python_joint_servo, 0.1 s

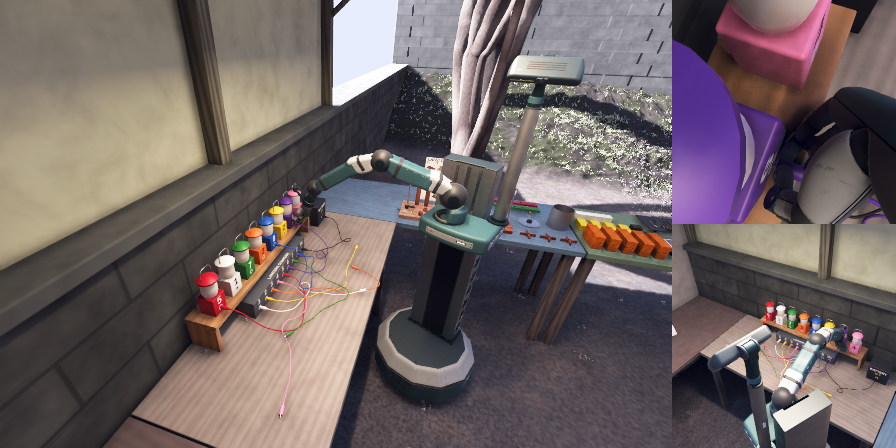R joints 66 63 62 34 110, 389 -663 908, 71 -20 -67, -70 -28 -66, 0, tips 16 38 105, 18 59 110, 6 45 63. Torso joints 688. Base. Camera 1326 436 1752, -65 -56 -51, -66 75 2
arm.servo_j([1.146, 1.107, 1.076, 0.587, 1.912])
arm.gripper.move(0.000)
arm.move_thumb(0.016, 0.038, 0.105)
arm.move_index(0.018, 0.059, 0.110)
arm.move_middle(0.006, 0.045, 0.063)
torso.move(0.688)
base.move(0.000, 0.000, 0.000)

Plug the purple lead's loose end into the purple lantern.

arm.servo_j([1.142, 1.122, 1.043, 0.599, 1.905])
arm.move_thumb(0.022, 0.062, 0.087)
arm.move_index(0.025, 0.031, 0.086)
